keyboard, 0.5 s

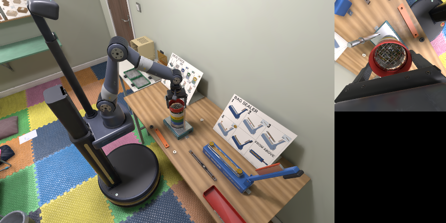R 11 810 833, 0 100 0, -99 0 -15, 102. Base. Camera 1051, -5 72 69, 100 6 0

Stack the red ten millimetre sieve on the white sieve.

> d5 f4 w3 x12
